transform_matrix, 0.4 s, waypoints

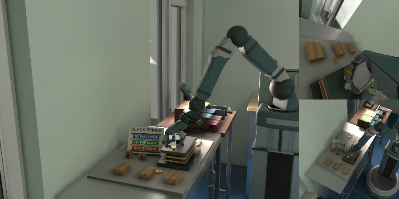R 359 -442 105, 1 -1 -100, 53 -84 1, 12, tips 17 28 107, 17 65 108, 6 45 63. Base. Camera 1677 62 667, -88 -42 -22, -42 91 -2
matrix: 0.845 0.535 0.007 0.359 0.535 -0.845 -0.008 -0.442 0.001 0.011 -1.000 0.105; gripper: 0.012; thumb: 0.017 0.028 0.107; index: 0.017 0.065 0.108; middle: 0.006 0.045 0.063
base: 0.000 0.000 0.000

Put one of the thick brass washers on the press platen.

matrix: 0.845 0.534 0.007 0.359 0.534 -0.845 -0.010 -0.442 0.000 0.012 -1.000 0.094; gripper: 0.000; thumb: 0.018 0.035 0.104; index: 0.019 0.057 0.105; middle: 0.006 0.044 0.063
